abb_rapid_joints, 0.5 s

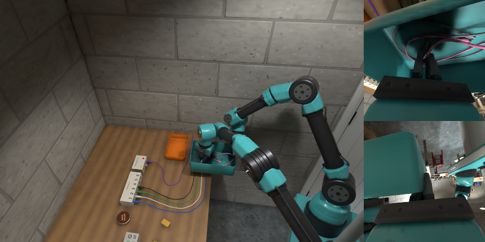R joints 8 30 106 20 59 -125, 509 -270 940, -17 62 -77, -96 -28 -1, 3. L joints -38 67 65 -21 64 133, 664 -193 913, 1 7 -100, -99 13 0, 10. Camera 374 652 2021, 32 -66 -68, -91 -42 -2
T_ROB_R: MoveAbsJ [8.0,29.6,106.4,19.9,58.7,-124.9], vmax, fine, tool0;
T_ROB_R: g_MoveTo 2.8;
T_ROB_L: MoveAbsJ [-38.2,67.1,65.4,-21.2,64.1,132.6], vmax, fine, tool0;
T_ROB_L: g_MoveTo 10.0;

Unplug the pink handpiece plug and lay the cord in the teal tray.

T_ROB_R: MoveAbsJ [8.1,29.5,106.4,20.2,58.6,-125.4], vmax, fine, tool0;
T_ROB_R: g_MoveTo 0.5;
T_ROB_L: MoveAbsJ [-38.2,67.0,65.4,-21.2,64.1,132.6], vmax, fine, tool0;
T_ROB_L: g_MoveTo 20.0;
